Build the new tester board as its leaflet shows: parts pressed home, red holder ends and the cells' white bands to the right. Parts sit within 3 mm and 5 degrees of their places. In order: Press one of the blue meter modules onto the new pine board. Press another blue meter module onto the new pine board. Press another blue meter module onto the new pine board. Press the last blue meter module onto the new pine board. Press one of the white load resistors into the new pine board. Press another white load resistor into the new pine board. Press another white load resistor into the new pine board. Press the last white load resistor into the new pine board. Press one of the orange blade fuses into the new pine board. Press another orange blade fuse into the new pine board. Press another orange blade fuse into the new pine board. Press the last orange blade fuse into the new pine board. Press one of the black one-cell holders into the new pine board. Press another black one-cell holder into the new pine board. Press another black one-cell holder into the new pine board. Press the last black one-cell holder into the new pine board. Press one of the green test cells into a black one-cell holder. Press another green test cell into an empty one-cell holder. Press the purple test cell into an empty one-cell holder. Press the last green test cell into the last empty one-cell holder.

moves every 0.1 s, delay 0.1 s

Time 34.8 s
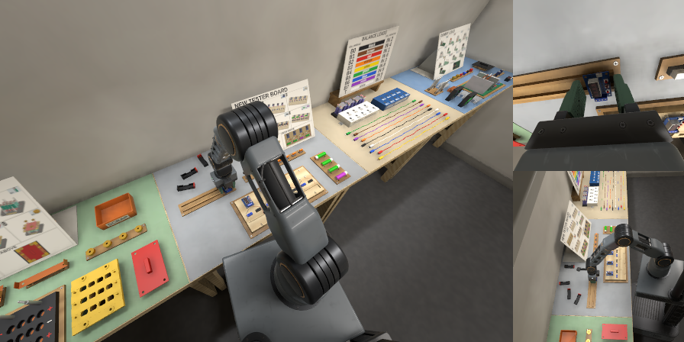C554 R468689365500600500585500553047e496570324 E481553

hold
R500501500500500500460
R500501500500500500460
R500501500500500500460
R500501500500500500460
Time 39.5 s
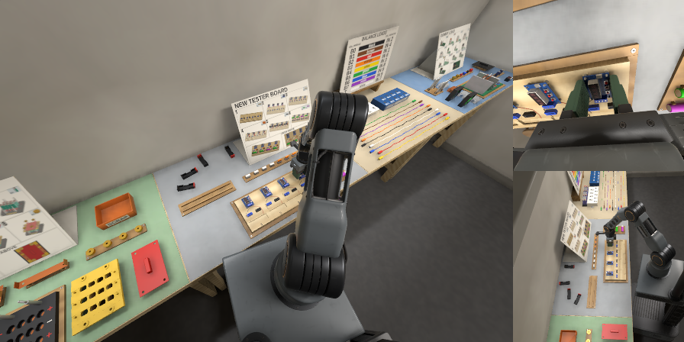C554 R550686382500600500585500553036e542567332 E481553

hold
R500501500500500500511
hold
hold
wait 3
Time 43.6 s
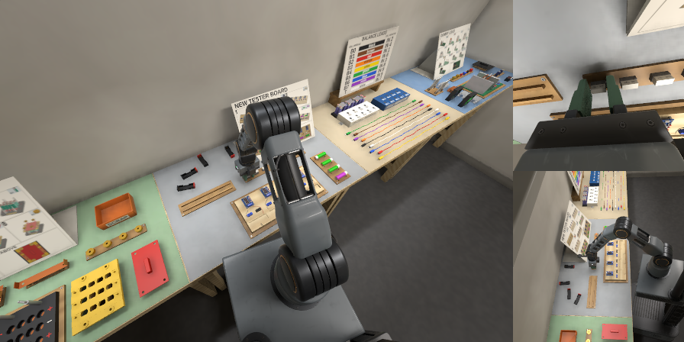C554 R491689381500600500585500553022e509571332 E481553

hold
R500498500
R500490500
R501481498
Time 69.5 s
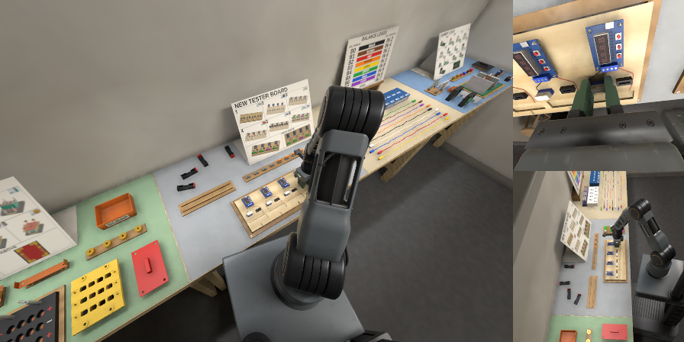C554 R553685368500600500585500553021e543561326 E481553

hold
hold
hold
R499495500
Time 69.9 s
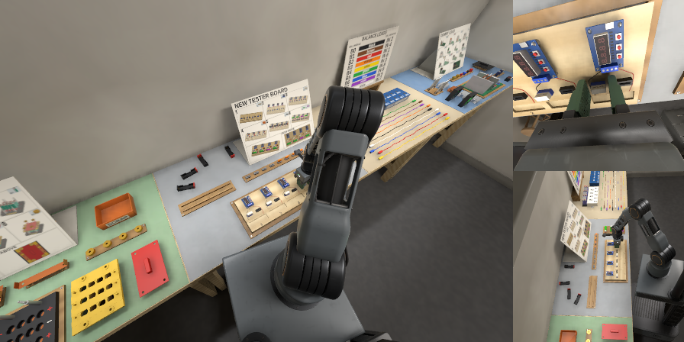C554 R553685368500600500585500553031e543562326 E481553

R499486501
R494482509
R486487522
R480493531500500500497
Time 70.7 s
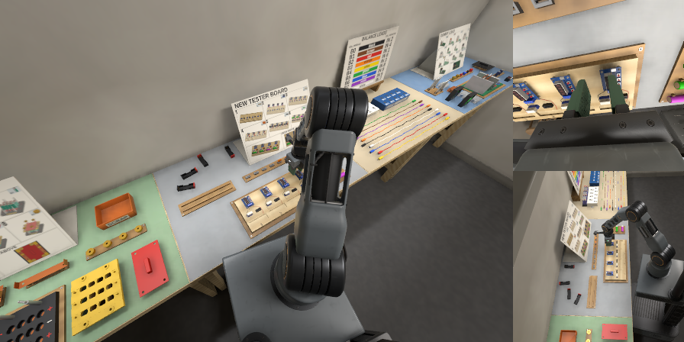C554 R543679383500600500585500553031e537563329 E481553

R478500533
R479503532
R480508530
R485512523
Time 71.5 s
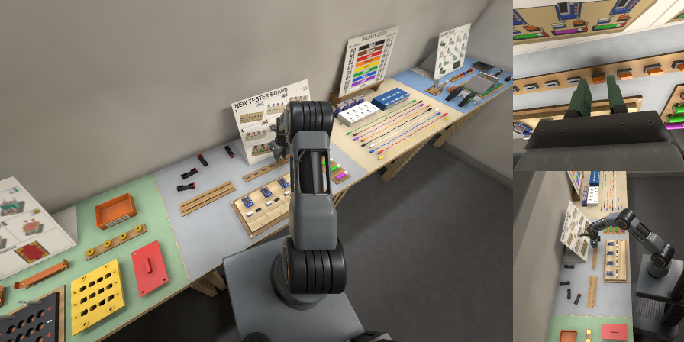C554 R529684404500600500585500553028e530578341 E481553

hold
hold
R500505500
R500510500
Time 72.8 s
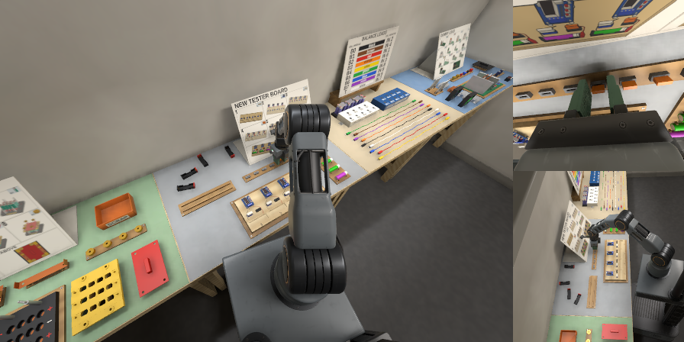C554 R529689404500600500585500553028e530581342 E481553

hold
hold
hold
R500498500
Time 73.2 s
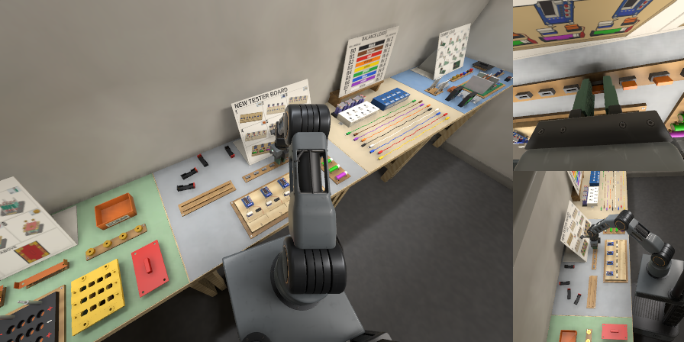C554 R529689404500600500585500553018e530581342 E481553

R500490500
R499481498
R496475490
R492474480
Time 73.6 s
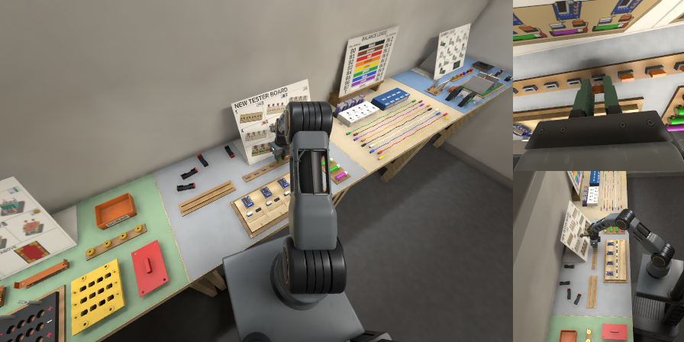C554 R529684404500600500585500553018e530578341 E481553

R487482466
R483492456
R481499451
R480500450
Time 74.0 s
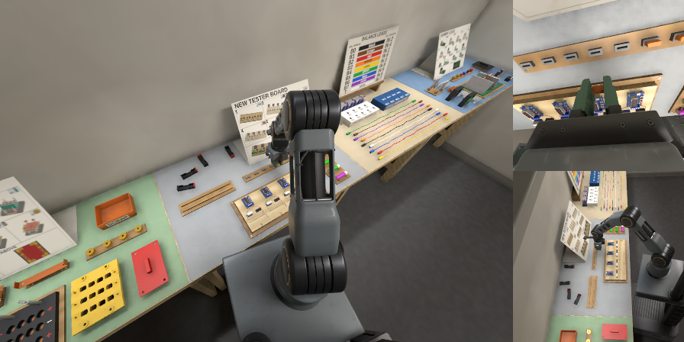C554 R523677388500600501585500553018e528566331 E481553

R480501450
R481500451
R481500451
R480501451
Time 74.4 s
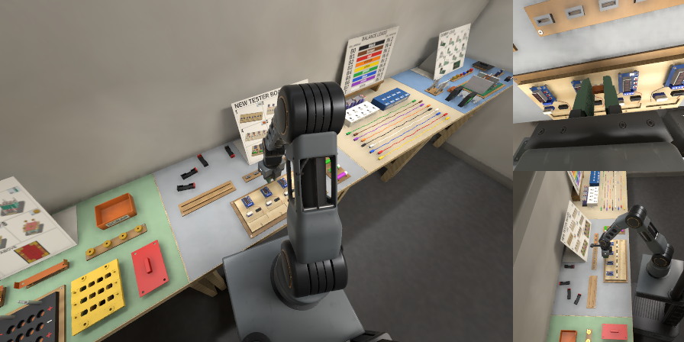C554 R515677366500600501585500553018e523557321 E481553

R480501451
R481501452
R483503458
R486507466
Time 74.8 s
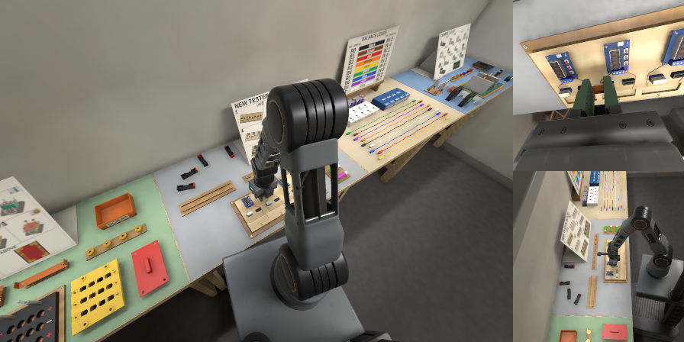C554 R506677345500600501585499553018e519551311 E481553

R491510479
R496511489
R499507496
hold
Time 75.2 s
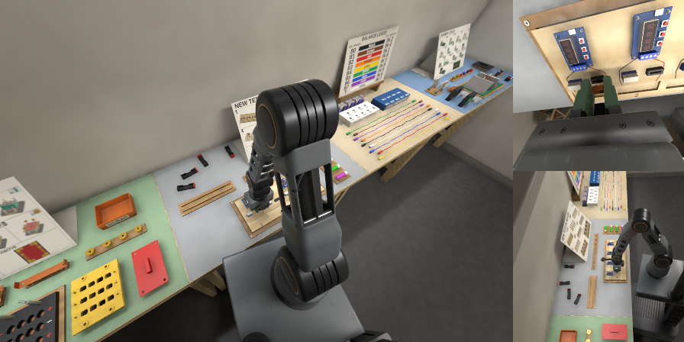C554 R503681337500600500585500553018e515551310 E481553

hold
R499502500
R499504500
R500504500
R500504501
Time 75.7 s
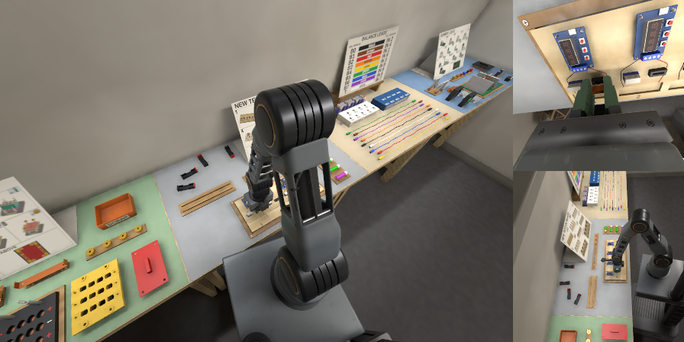C554 R503682337500600500585500553018e515552311 E481553

R500505500
R500506500
R500507500
R500508500
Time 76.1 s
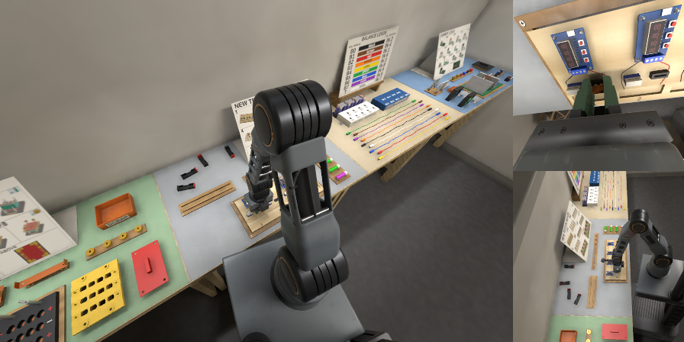C554 R503684337500600500585500553018e514553313 E481553

hold
hold
R500502500
R500501500
hold
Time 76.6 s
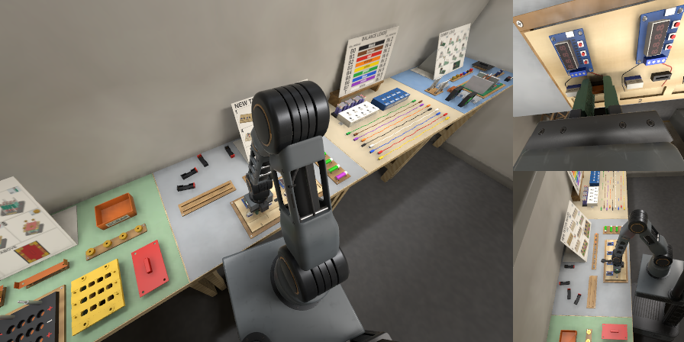C554 R503685337500600500585500553018e514554313 E481553

R500500500
hold
hold
R500501500500500500511
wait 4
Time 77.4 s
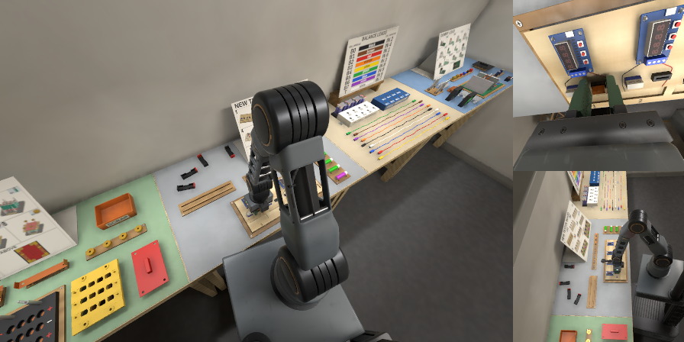C554 R503685337500600500585500553029e514554314 E481553

hold
R500494501
R501486502
R505483510
R512487524
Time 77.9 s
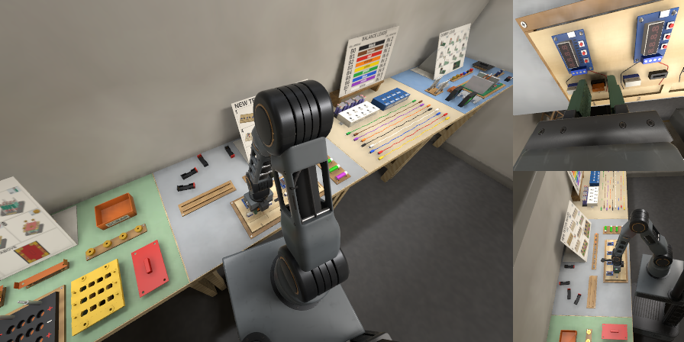C554 R503682337500600500585500553029e515552311 E481553

R518493536
R521498541
R522499543
R522500544
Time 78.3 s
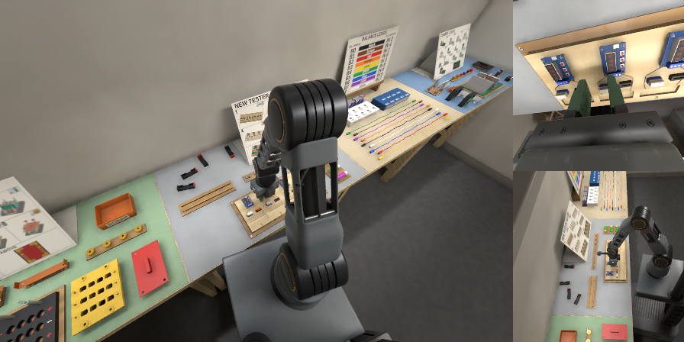C554 R510678351500600500585500553029e520552314 E481553

R522500544
R522500544
R522500544
R522500544
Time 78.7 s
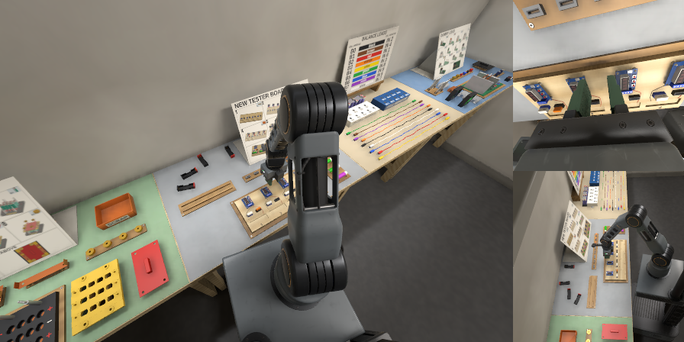C554 R519678370500600500585500553029e525558323 E481553

R522500544
R521499544
R521499544
R522500544
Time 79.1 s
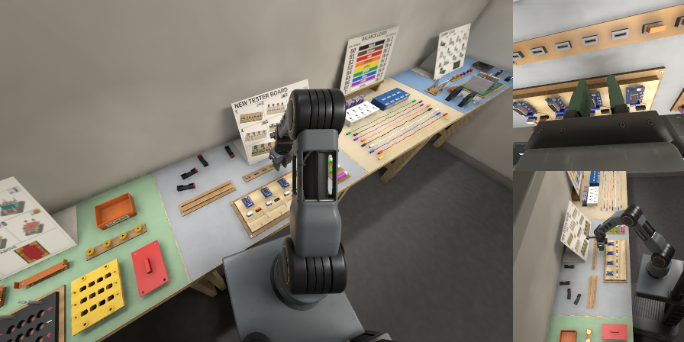C554 R528678389500600500585500553029e530566332 E481553

R520504540
R517508534
R512512525
R506513514
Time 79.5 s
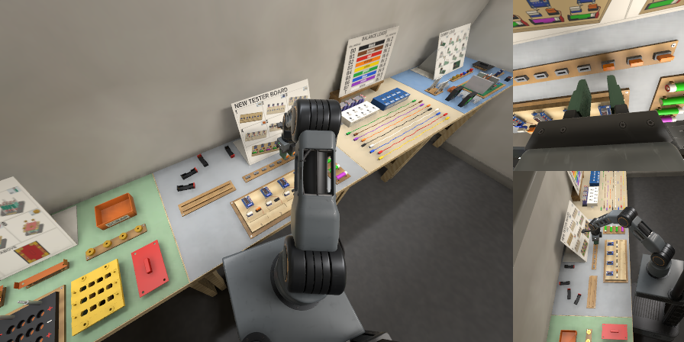C554 R537680407500600499585500553029e534577340 E481553

R502511505
hold
hold
hold
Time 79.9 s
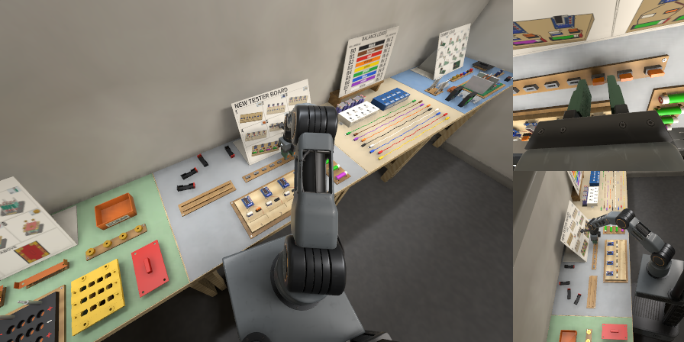C554 R539684410500600500585500553029e535582343 E481553

R500500500
R500501500
R500505500
R500510500
R500511500
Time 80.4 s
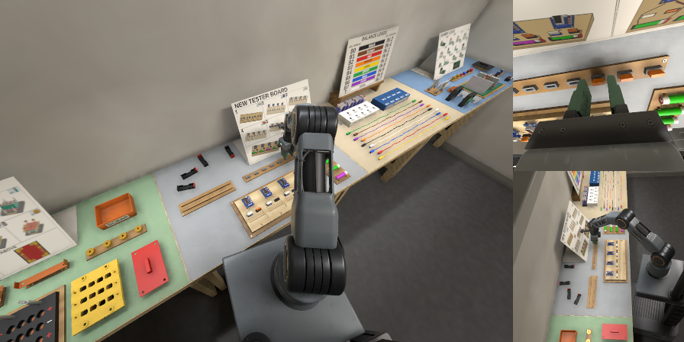C554 R539685410500600500585500553029e535583343 E481553

R500508500
R500505500
R500503500
hold
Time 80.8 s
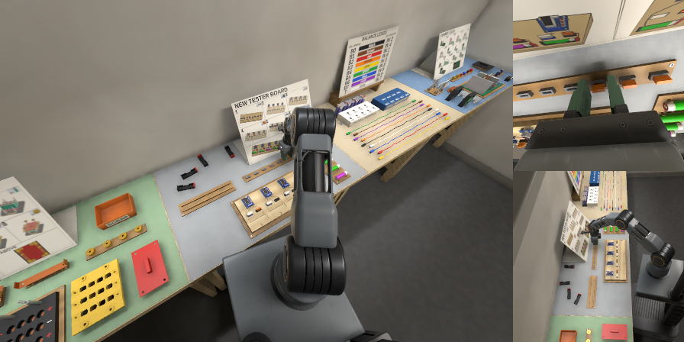C554 R539689410500600500585500553029e535585344 E481553

hold
R500500500500500500471
hold
hold
hold
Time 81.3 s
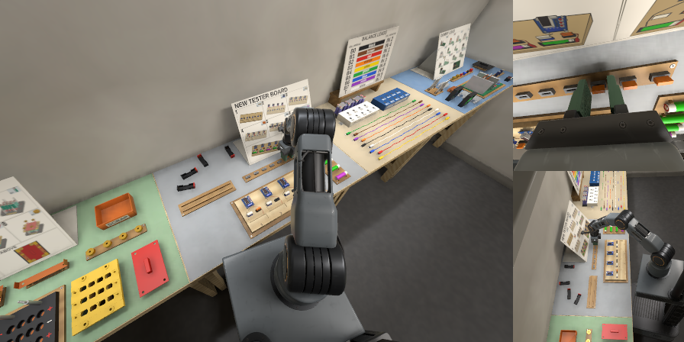C554 R539689410500600500585500553024e535585345 E481553

hold
hold
R500498500
R500490500
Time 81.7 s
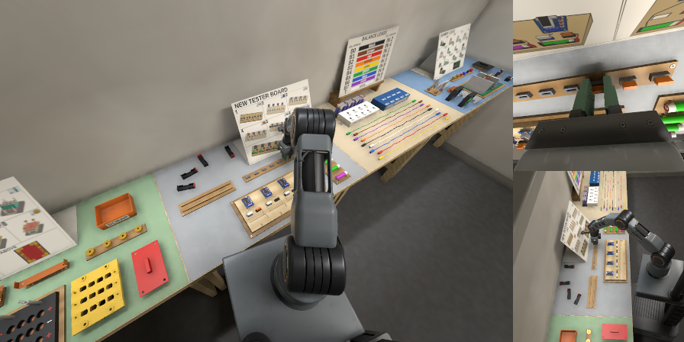C554 R539689410500600500585500553018e535585345 E481553

R500481498
R497475490
R494474479
R491482468
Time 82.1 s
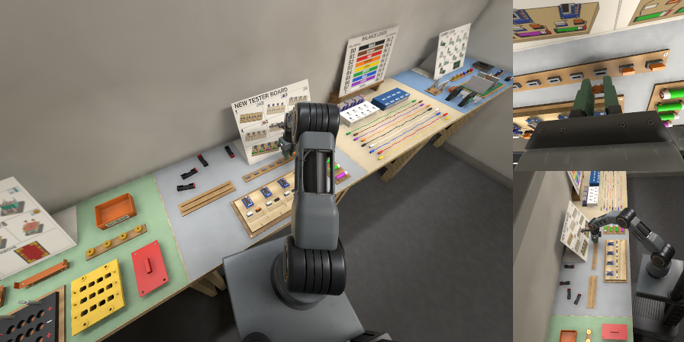C554 R538681407500600500585500553018e535579341 E481553

R489492461
R488499457
R488500456
R489500456
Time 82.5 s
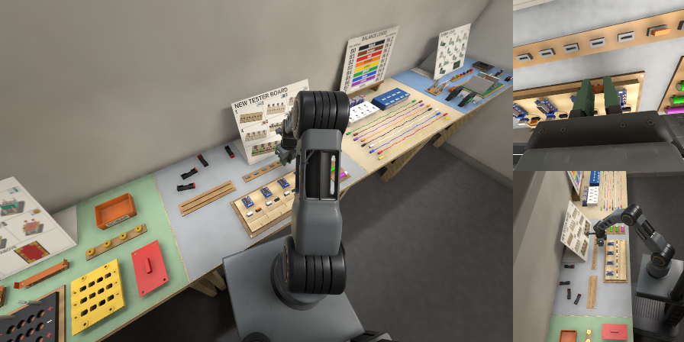C554 R533677390500600500585500553018e533567332 E481553

R489500457
R488501457
R488501457
R488501456
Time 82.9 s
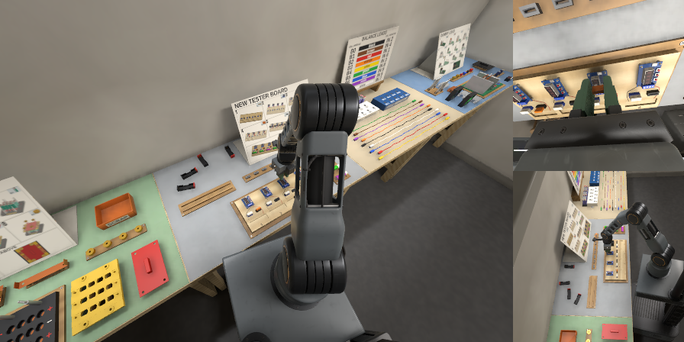C554 R528677371500600500585500553018e530558324 E481553

R488501457
R489503461
R491506467
R494510478
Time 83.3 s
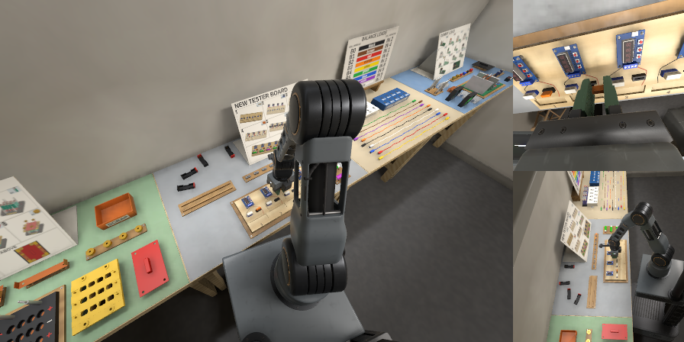C554 R524678354500600500585500553018e528553316 E481553

R497511489
R499507496
hold
hold
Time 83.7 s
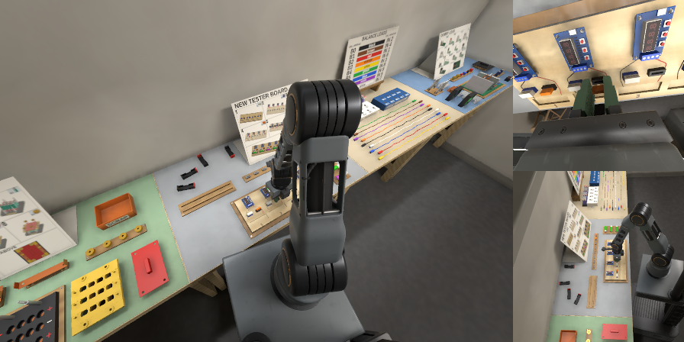C554 R523682349500600500585500553018e526553316 E481553

hold
R500502500
R500504500
R500505500
R500504500
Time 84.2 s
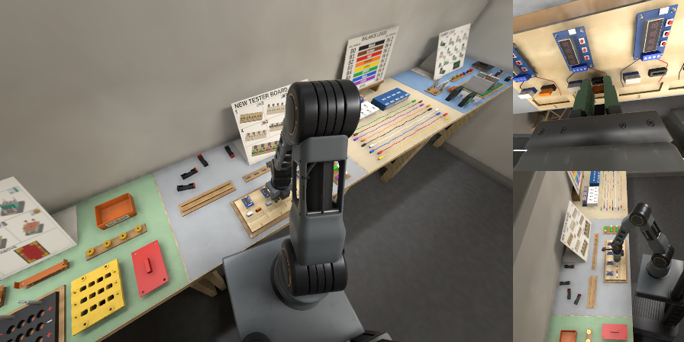C554 R523683349500600500585500553018e526554317 E481553

R500504500
R500506500
R500507500
R500508500
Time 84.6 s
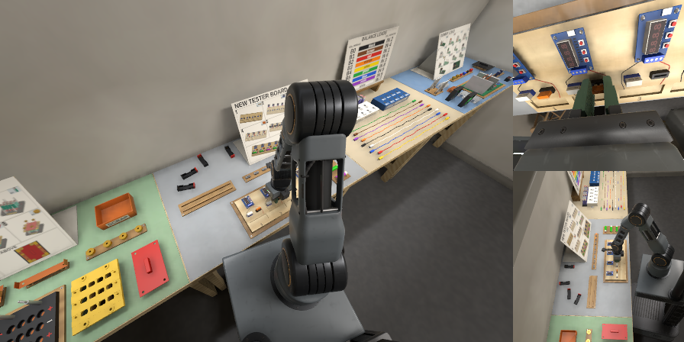C554 R522684349500600500585500553018e526555318 E481553

R500507500
hold
R500502500
R500501500
hold
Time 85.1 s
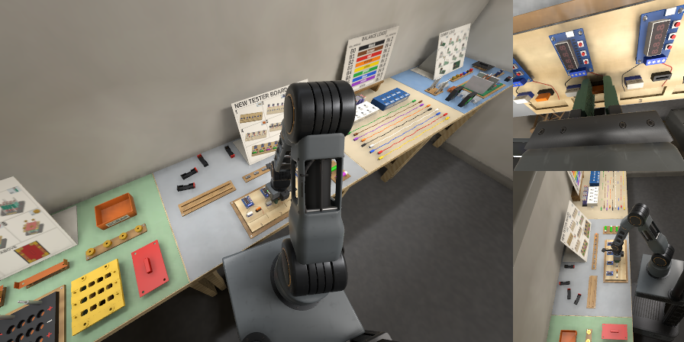C554 R522685349500600500585500553018e526555319 E481553

hold
R500501500500500500511
hold
hold
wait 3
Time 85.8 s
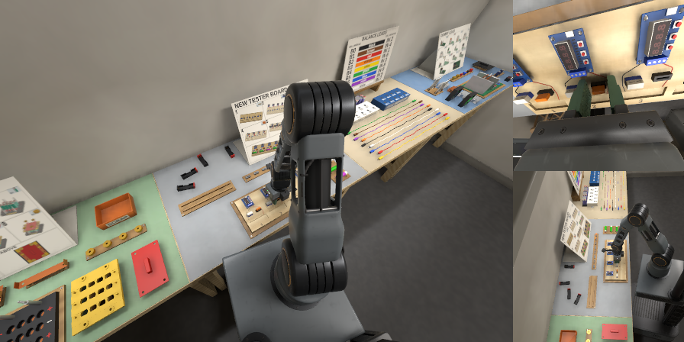C554 R522685349500600500585500553029e526555319 E481553

R501494501
R501486502
R504483510
R510487524
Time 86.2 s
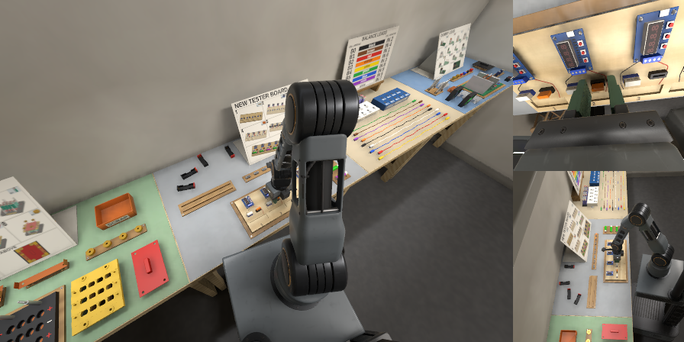C554 R523682349500600500585500553029e526554317 E481553

R515493537
R517497544
R518499546
R518500547
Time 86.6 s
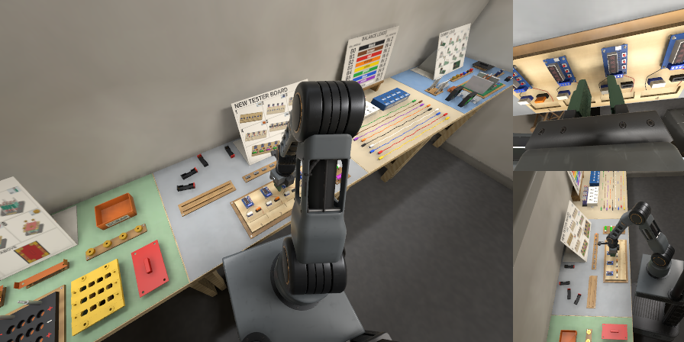C554 R528679363500600500585500553029e530555320 E481553

R518500547
R518500547
R519500546
R518499546
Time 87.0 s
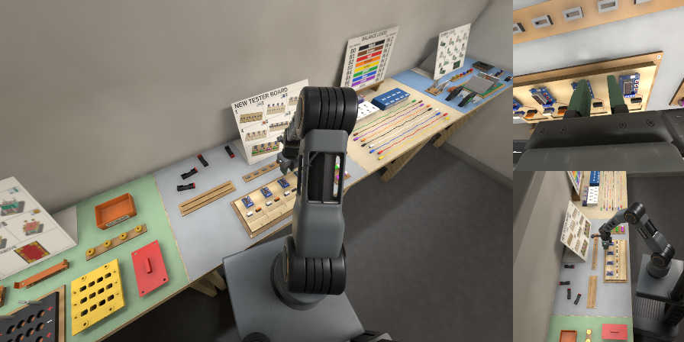C554 R536679384500600500585500553029e534563329 E481553

R518499547
R518500547
R517504543
R514508536
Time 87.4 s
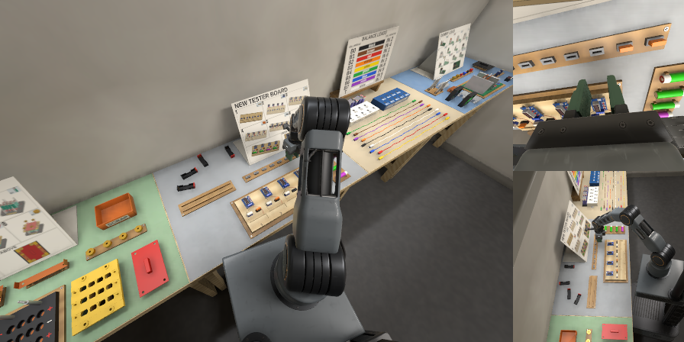C554 R544679404500600499585500553029e537575339 E481553

R509512525
R505514514
R502511506
hold
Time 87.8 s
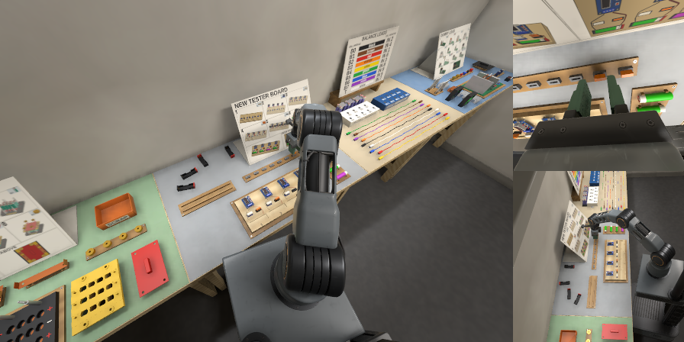C554 R548683416500600499585500553029e540587345 E481553

hold
hold
hold
R500506500
R500511499
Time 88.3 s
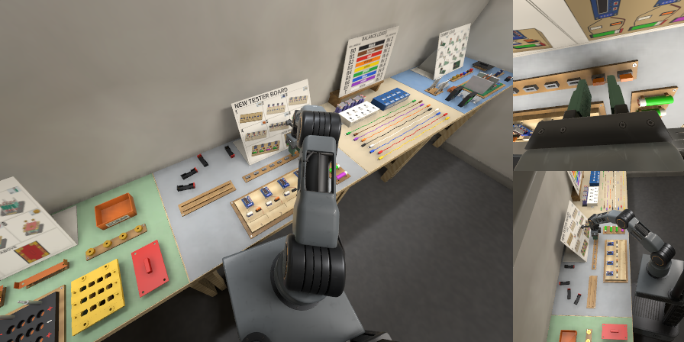C554 R548685416500600500585500553029e540588345 E481553

R500511500
R500508500
R500505500
R500503500
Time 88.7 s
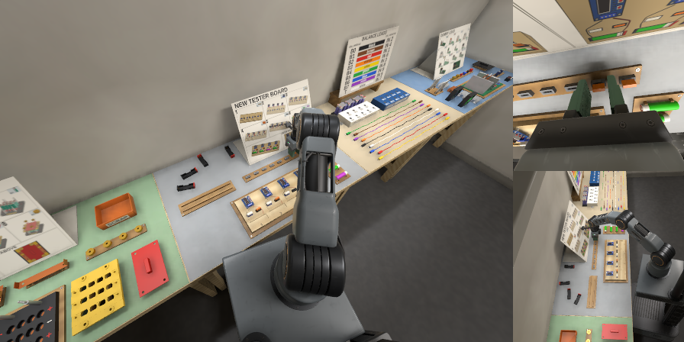C554 R548689416500600500585500553029e540590347 E481553

hold
hold
R500500500500500500471
hold
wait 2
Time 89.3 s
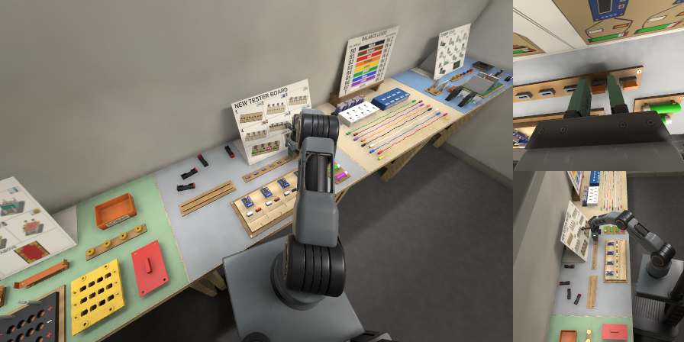C554 R548690416500600500585500553029e540591347 E481553

hold
hold
R500498500
R500490500
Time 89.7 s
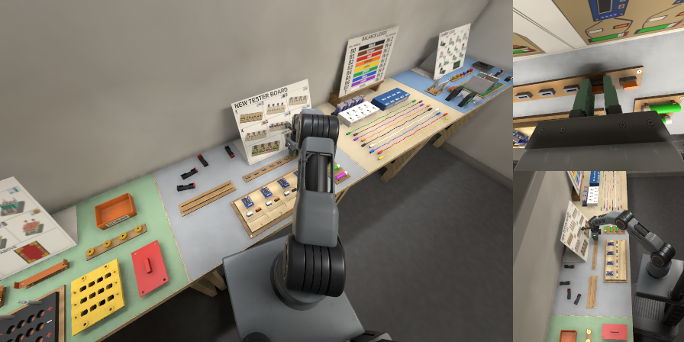C554 R548690416500600500585500553018e540591347 E481553

R500481498
R499475489
R498474479
R496482467
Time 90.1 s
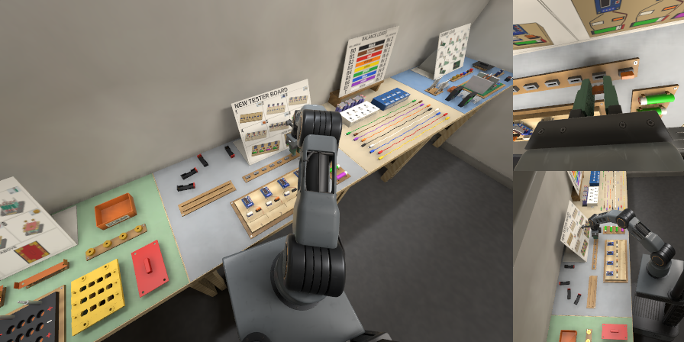C554 R548683414500600500585500553018e540585344 E481553

R495492458
R494498453
R494500452
R494501453
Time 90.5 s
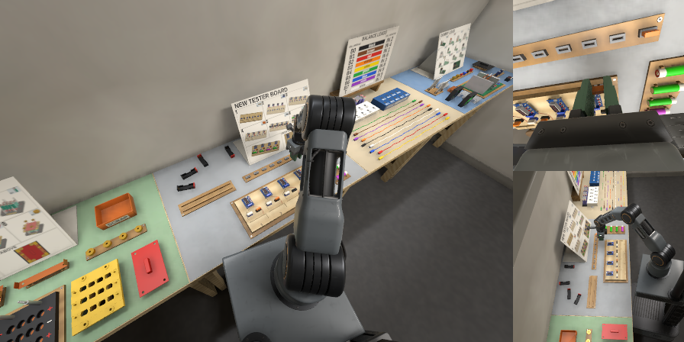C554 R546678397500600501585500553018e539570335 E481553

R495501453
R495500453
R494501454
R495504459
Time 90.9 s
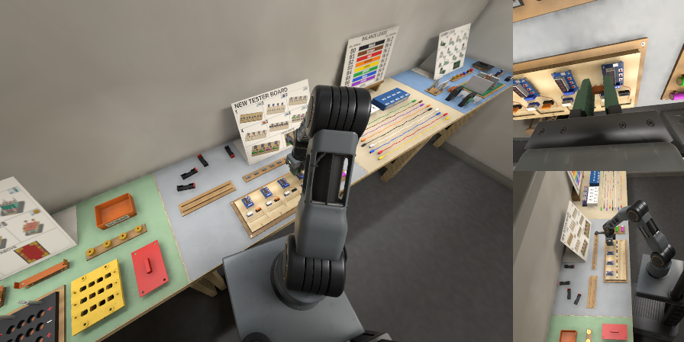C554 R544678377500600501585500553018e538560325 E481553

R496507465
R497509477
R498510488
R500507496
